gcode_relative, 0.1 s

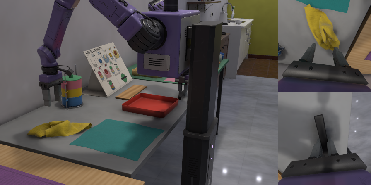R 100 -457 17, 0 0 -100, -100 -3 0, 21. L 478 266 142, 0 0 -100, 1 100 0, 59. Base. Camera -354 1262 577, 38 -88 -30, -92 -40 1

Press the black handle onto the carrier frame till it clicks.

T1 G91 G1 X-0.1 Y0.1 Z5.0 A0.0 B0.0 C0.0 S0.1
